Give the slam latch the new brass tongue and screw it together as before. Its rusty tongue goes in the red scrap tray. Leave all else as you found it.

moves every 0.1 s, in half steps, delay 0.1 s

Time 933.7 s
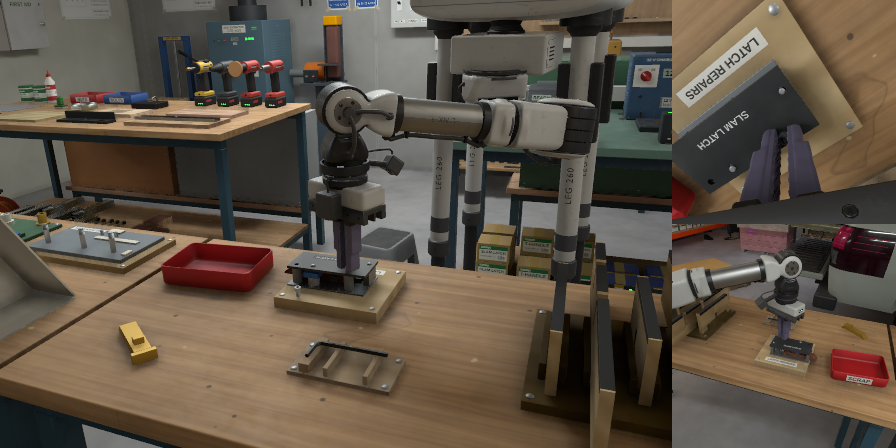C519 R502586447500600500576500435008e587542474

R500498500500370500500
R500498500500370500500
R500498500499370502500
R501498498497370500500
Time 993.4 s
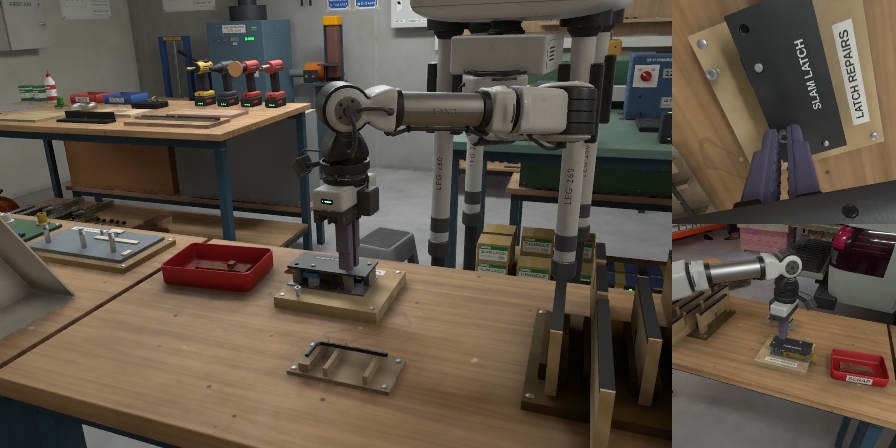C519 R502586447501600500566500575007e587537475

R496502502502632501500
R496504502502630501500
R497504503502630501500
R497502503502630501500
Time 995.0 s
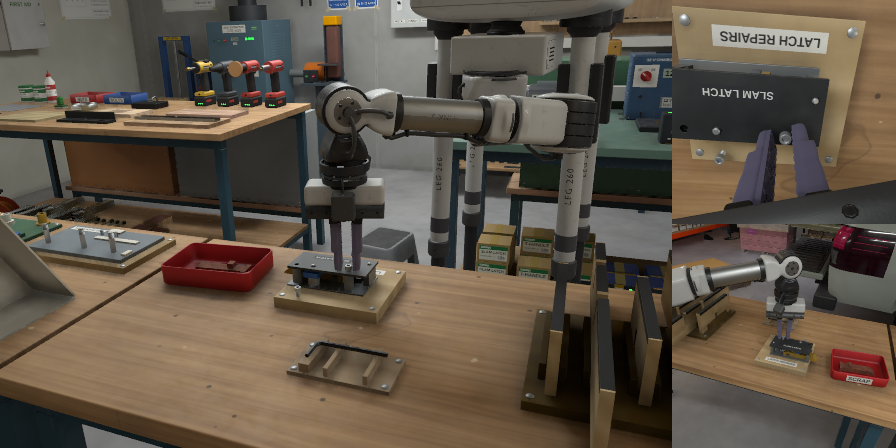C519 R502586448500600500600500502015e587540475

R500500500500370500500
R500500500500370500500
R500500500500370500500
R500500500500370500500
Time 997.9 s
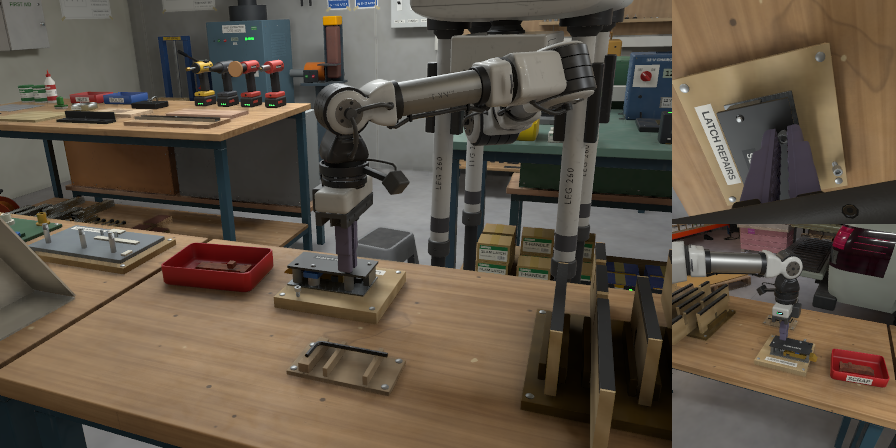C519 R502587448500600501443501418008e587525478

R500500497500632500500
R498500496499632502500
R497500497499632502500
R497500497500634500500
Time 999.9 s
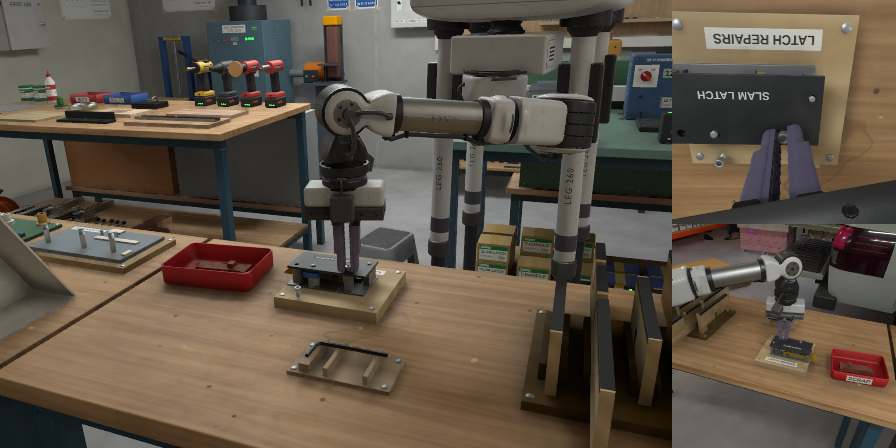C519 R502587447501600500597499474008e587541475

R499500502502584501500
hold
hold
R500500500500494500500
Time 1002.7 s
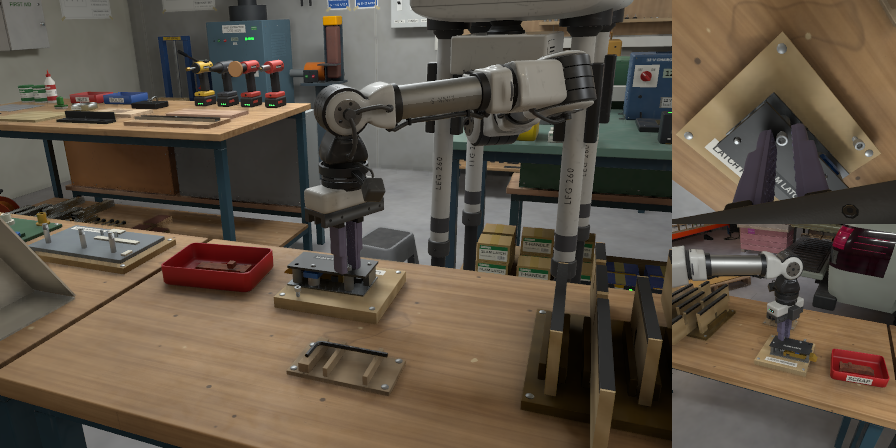C519 R502587447500600501438500421015e587524479

R500498500500418500500
hold
R500500500500494500500
hold
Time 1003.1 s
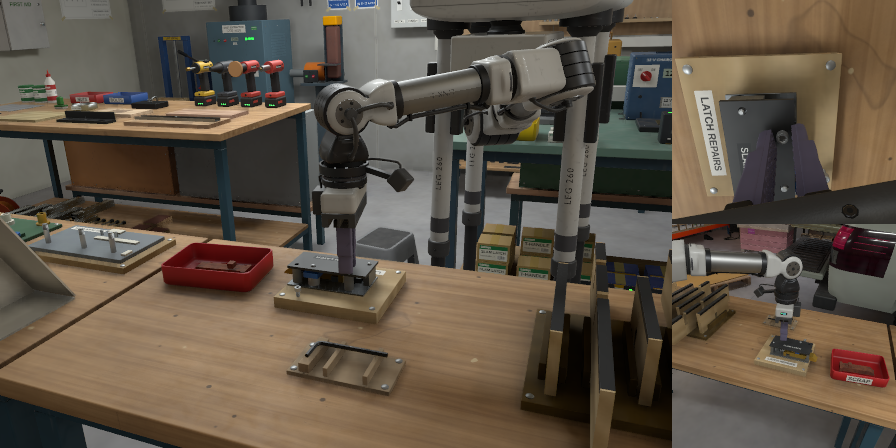C519 R502587448500600501481501402010e586522479

hold
hold
R498500499499500502497
hold
hold
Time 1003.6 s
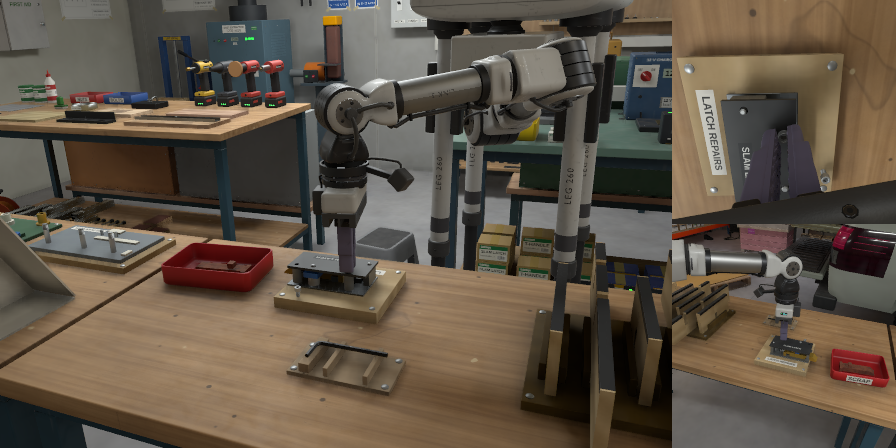C519 R502587448500600500482500402008e586522479

R498502499500550500500e502518494
R498502499500600500500
R498502499500630500500
R500502497500632500500
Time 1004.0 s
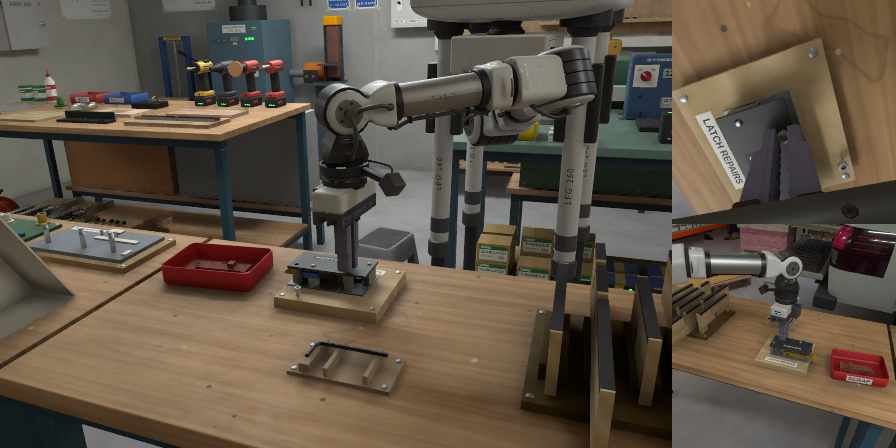C519 R502587448500600501443501418008e587524479

R500502497500634500500
R498502496499632502500
R497502497499632502500
R497502497499632502500
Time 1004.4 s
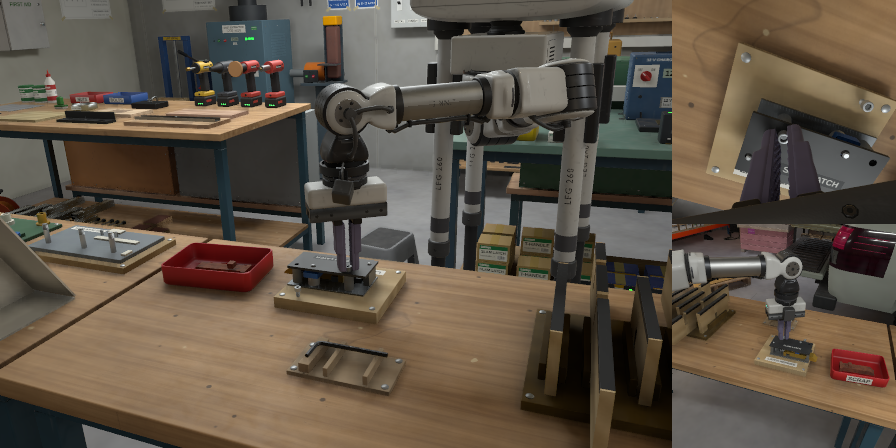C519 R502587448500600500400500493008e587529477

R497502497500634500500
R497502497500632500500
R495502496502632501500
R495502496500632503500
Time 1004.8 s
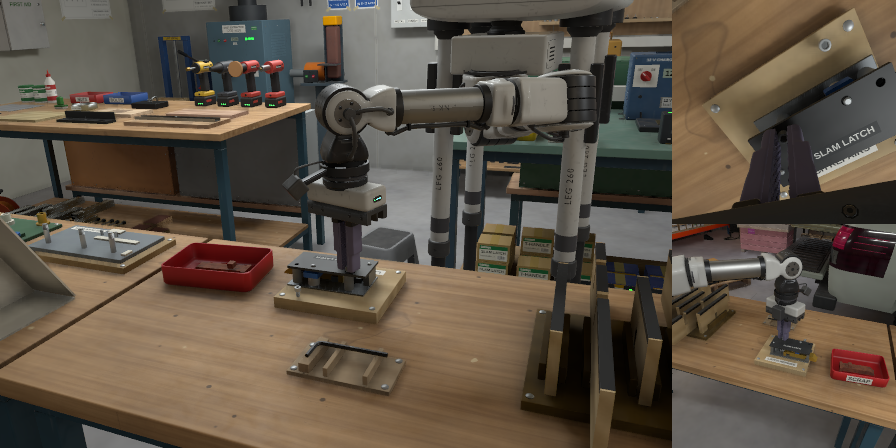C519 R502587448501600500432500573008e587532476

R494502498500634503500
R496502499499634502500
R496502499500632500500
R496502499502632501500
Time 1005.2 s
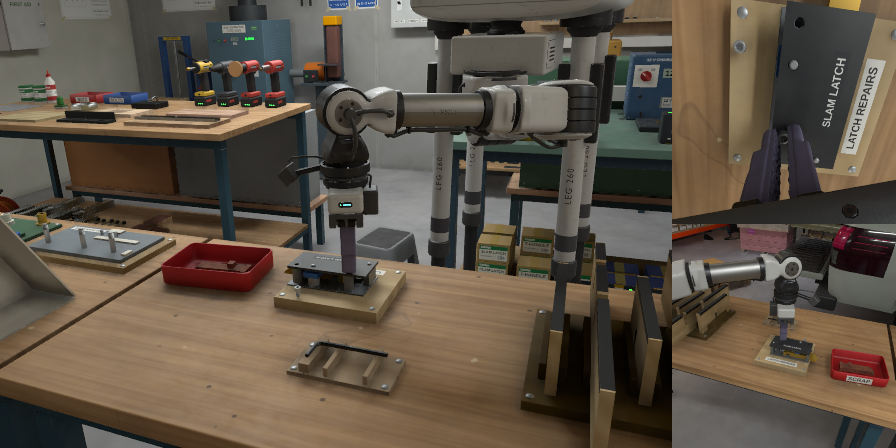C519 R502587447501600500526500597008e587536475

R496502499502632501500
R494502500502634501500
R494502500502634501500
R496502502502634501500
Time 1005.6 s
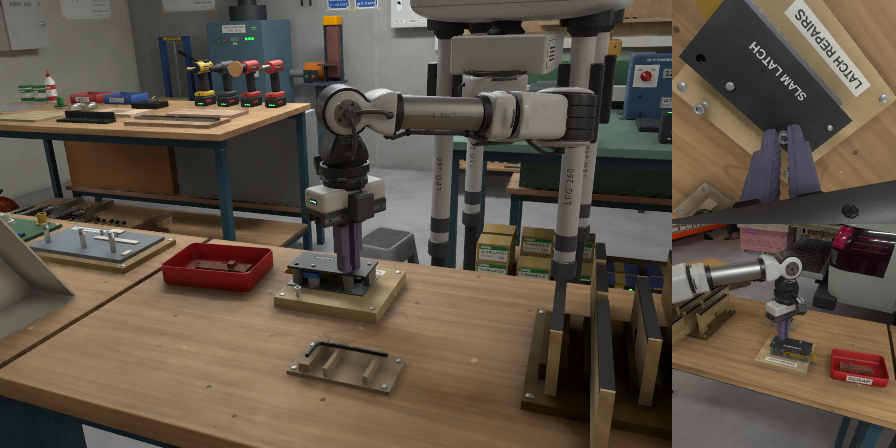C519 R502587447501600500587499550008e587538475

R496502502502632501500
R496502502502632501500
R496502502502632501500
R497502500502624501507e497516497
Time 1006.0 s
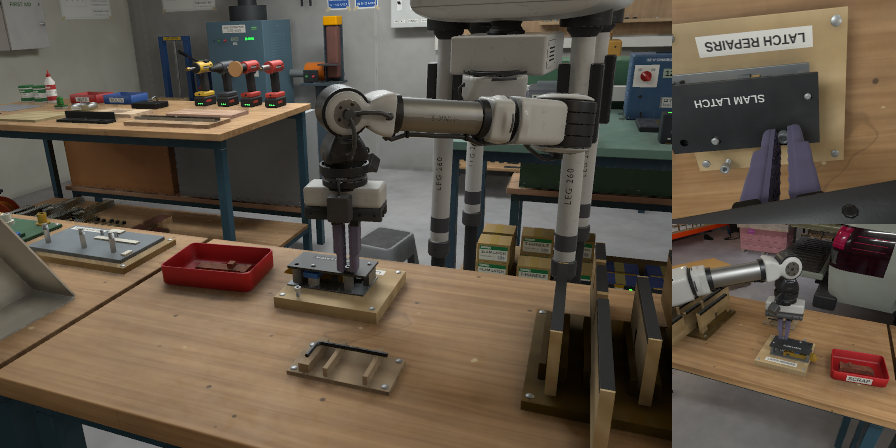C519 R502587447500600500593500464008e587540475

R499502502500584500500
hold
hold
R500500500502494501500
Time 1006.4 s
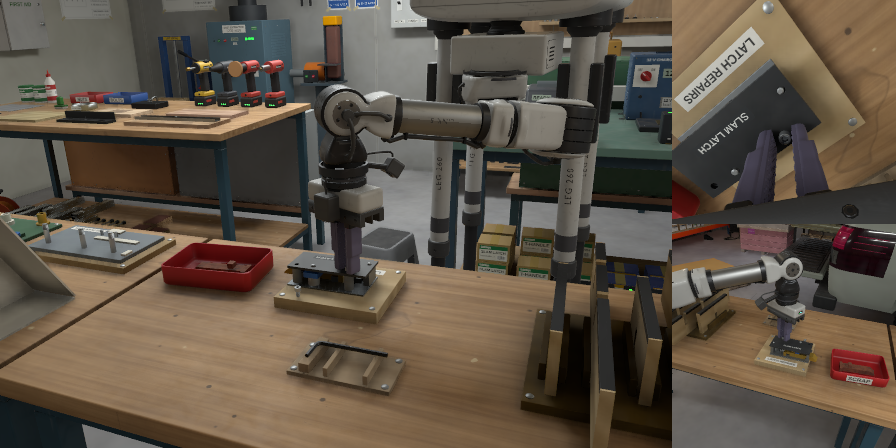C519 R502587447500600500566500425015e587542474

R500500500502452501500
R500500500500404500500
R500500500500376500500
R500500500500370500500
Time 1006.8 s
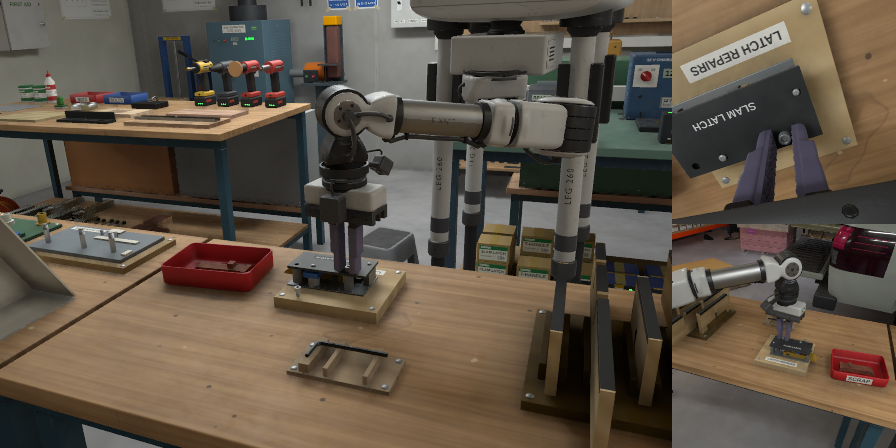C519 R502587447500600500591500458015e587542474

R500500500500370500500
R500500500500370500500
R500498500500370500500
R500500500500368500500e502494501
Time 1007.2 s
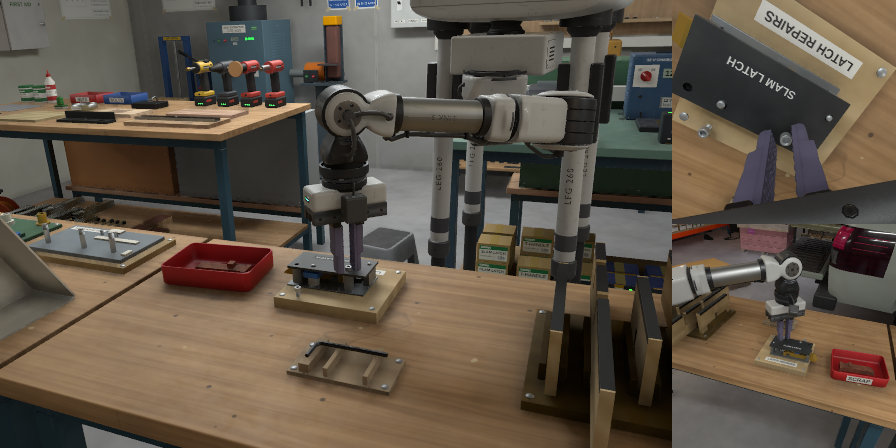C519 R502587448500600500584500554015e587539475

R498500499500368500500
R500502500500370500500
R500500500498370499500
R500500500498370499500
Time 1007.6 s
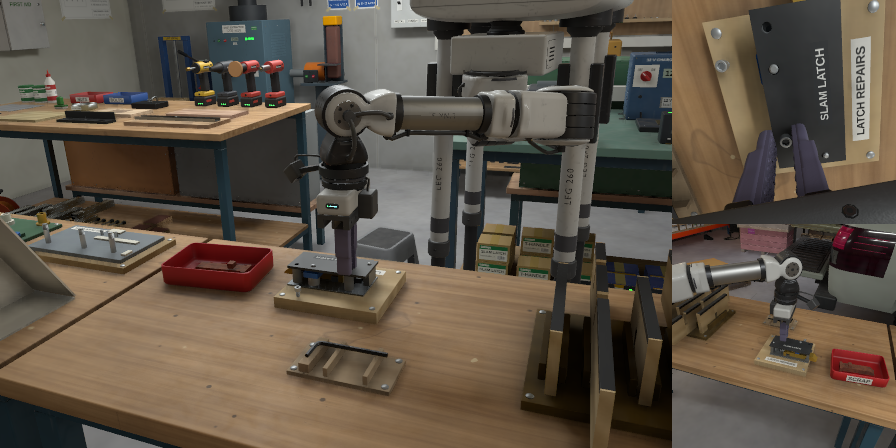C519 R502587447500600501521499598015e587538475

R500498500499370502500
R500500500499370502500
R500498500500370500500
R499500502500370500500
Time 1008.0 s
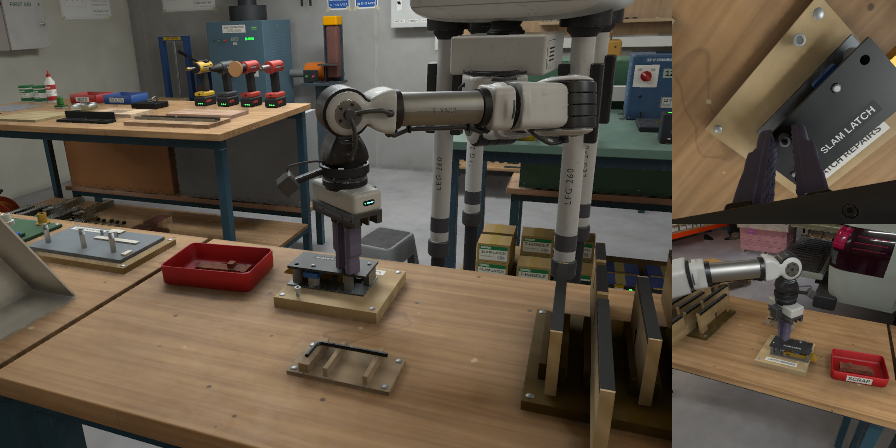C519 R502587447500600500428500570015e587533476

R500500500500368500500
R501500498500368500500
R501500498500370500500
R500500500500370500500
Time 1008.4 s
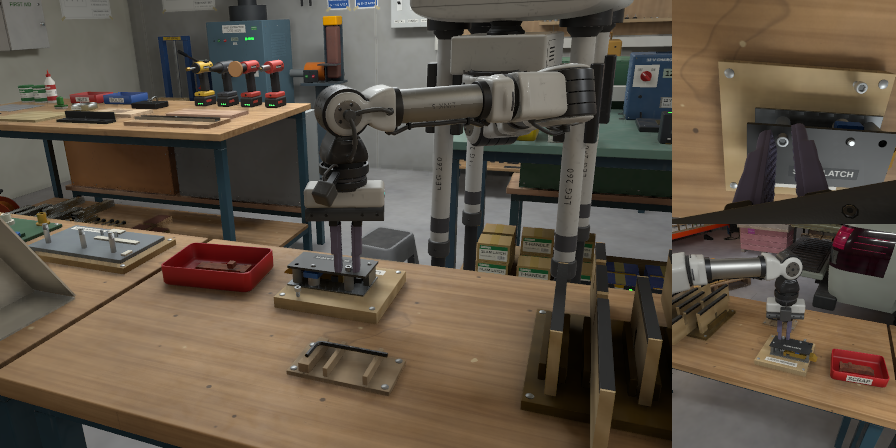C519 R502587447500600500400500498015e587530477

R500500500499370502500e499484504
R500500500499370502500
R500500500500370500500
R500500500500378500491
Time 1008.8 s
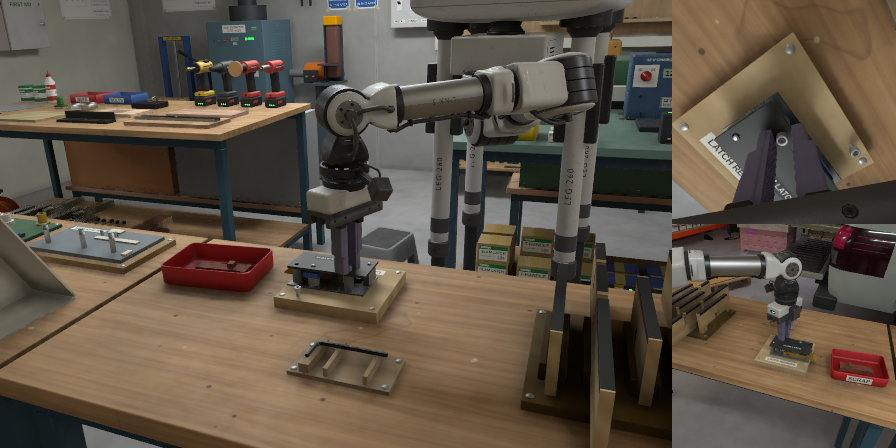C519 R502587447500600500448500415015e587525478

R499498502500418500500
R500500500
hold
hold
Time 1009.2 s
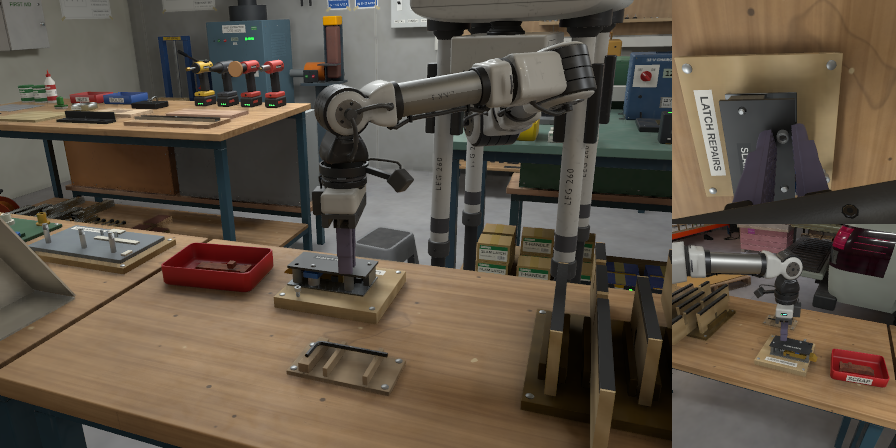C519 R502587448500600500481500402009e586523479

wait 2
R500500497500500500497
R500500497500500500497
R500500497500500500497
R500500497500500500497
R500500497500500500497
R500500497500528500497
R500502497500574500497
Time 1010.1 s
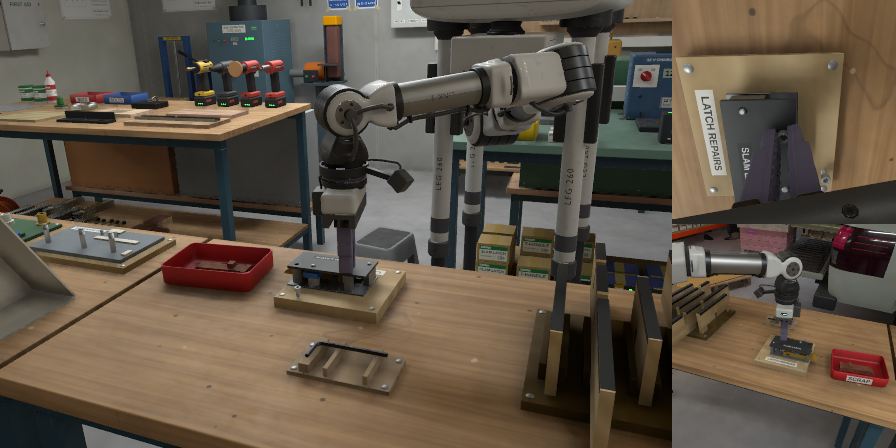C519 R502587448500600501476501403008e586524479

R500502497500614500497
R500502497500630500497
R500502497499614502500
R498502496499582502500
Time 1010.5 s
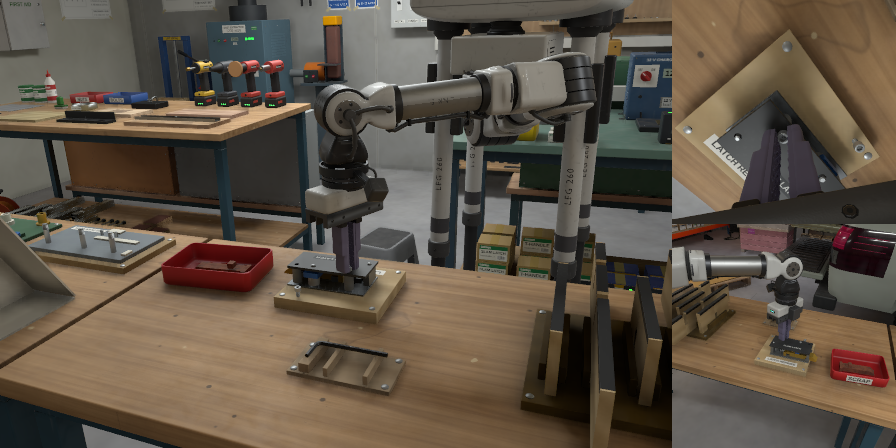C519 R502587448500600501415501448008e587528478

R498502496499556502500
R498502496499546502497
R498502496499544502497
R498502496499544502497
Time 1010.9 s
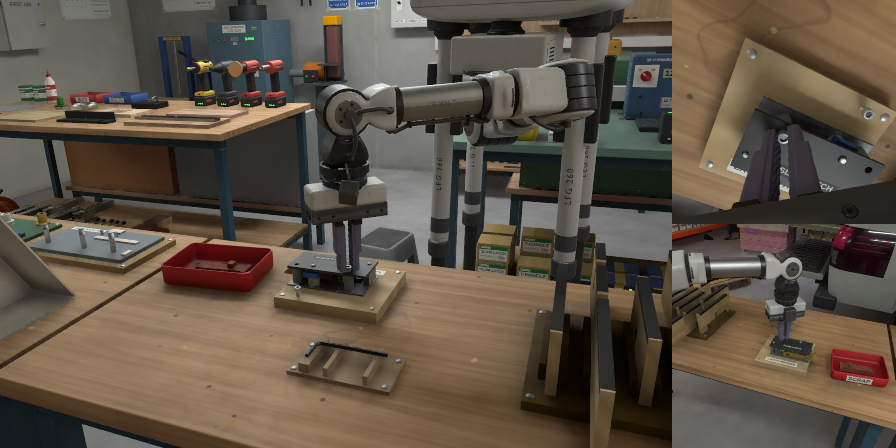C519 R502587448500600501402500480008e587529477

R498502496499562502497
R498502496499594502497
R497502495500620500497
R497502495500632500497
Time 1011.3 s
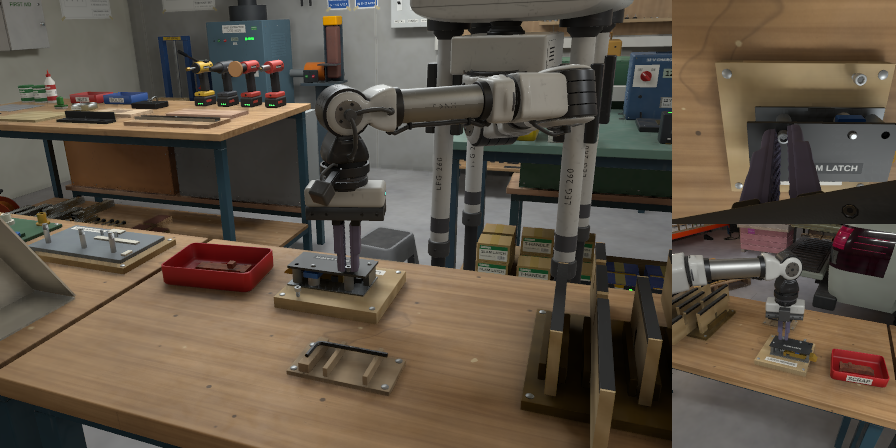C519 R502587448501600501407500537008e587532476

R495502496499616502500
R495502496500584503500
R495502496500556503497
R494502498499546502500
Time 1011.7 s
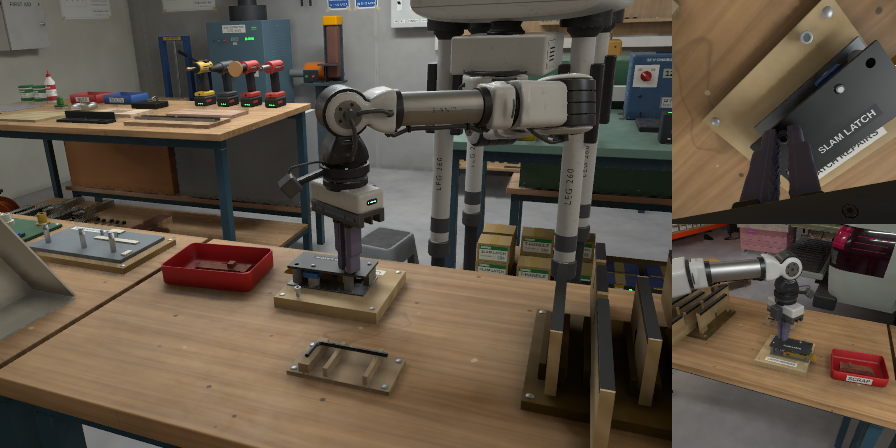C519 R502587448501600501443500582008e587534476

R494502498499544502497
R494502498500544503497
R494502498500562503497
R494502498500594503500
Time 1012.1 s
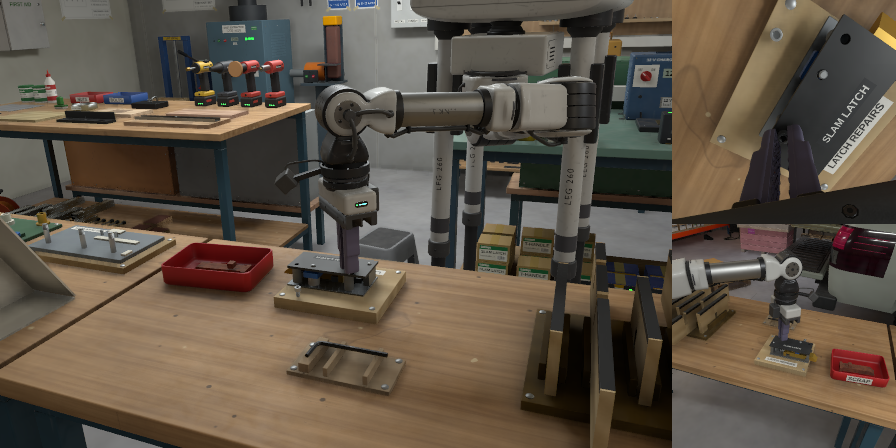C519 R503587448501600501476500597008e587535476

R494502498500622503497
R493502499500632503497
R494502500500632503497
R494502500500632503497
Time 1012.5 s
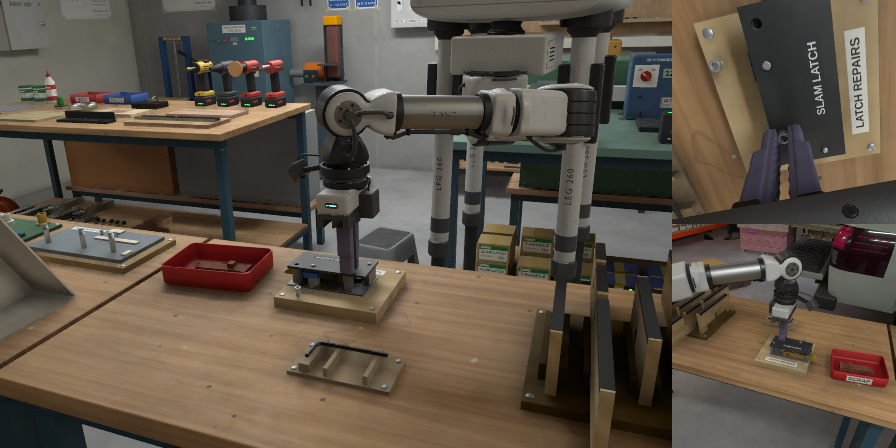C519 R502587447501600500556500583008e587538475

R494502500502632501500
R496502502502634501497
R496502502502634501500
R496502502502634501500e495520496
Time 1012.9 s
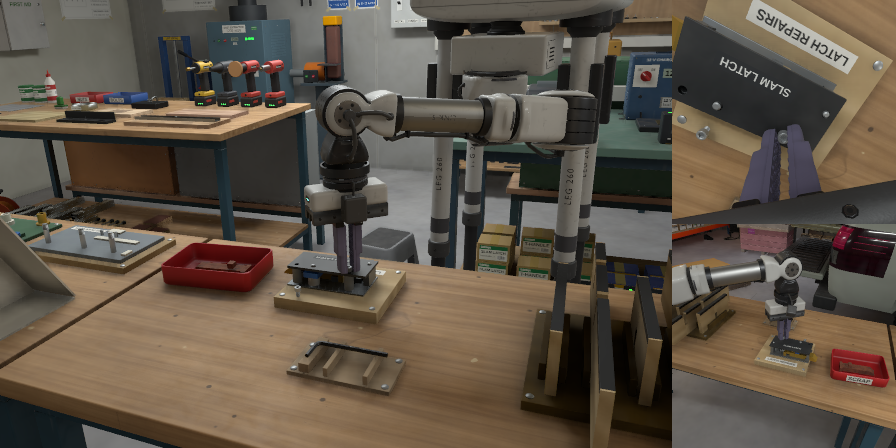C519 R502587447500600500598500519008e587539475

R497502503502632501497
R497502503503632500497
R497502503501606498510
R499502502500558500507
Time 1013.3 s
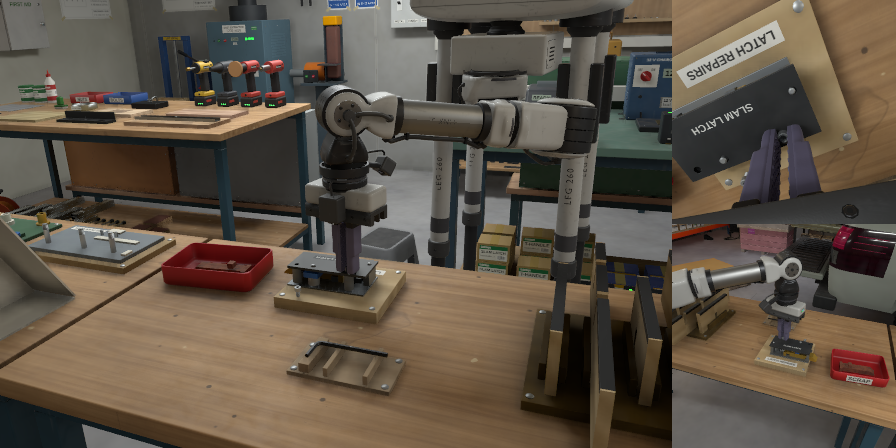C519 R502587447500600500572500431008e587542474

R499502502500520500500
hold
R500500500500474500500
R500500500500426500500
